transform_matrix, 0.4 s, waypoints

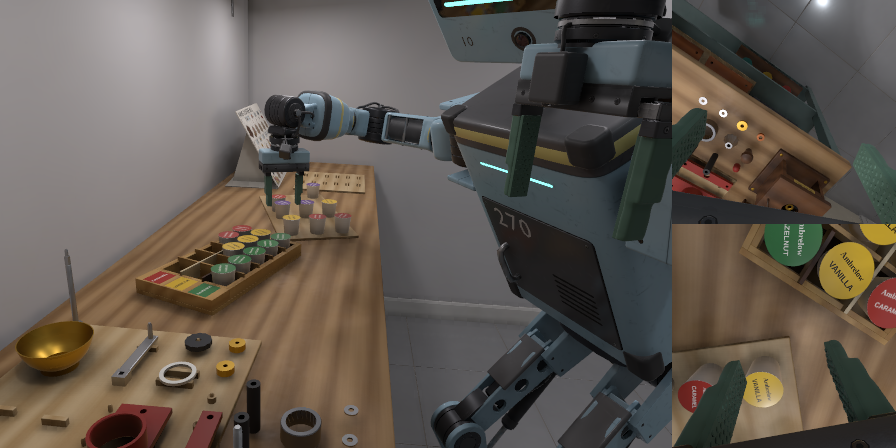R 439 -463 116, 0 -1 -100, 100 2 0, 59. L 385 311 327, 0 0 -100, 0 100 0, 110. Base. Camera 693 600 421, -33 -89 -31, -94 33 5
right matrix: -0.023 1.000 -0.001 0.439 1.000 0.023 -0.007 -0.463 -0.007 -0.001 -1.000 0.116; gripper: 0.059
left matrix: -1.000 0.000 0.000 0.385 0.000 1.000 -0.001 0.311 0.000 -0.001 -1.000 0.327; gripper: 0.110
base: 0.000 0.000 0.000

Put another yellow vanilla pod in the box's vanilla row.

right matrix: -0.023 1.000 -0.004 0.404 1.000 0.022 -0.008 -0.518 -0.008 -0.004 -1.000 0.116
left matrix: -1.000 0.000 0.000 0.385 0.000 1.000 0.000 0.311 0.000 0.000 -1.000 0.327
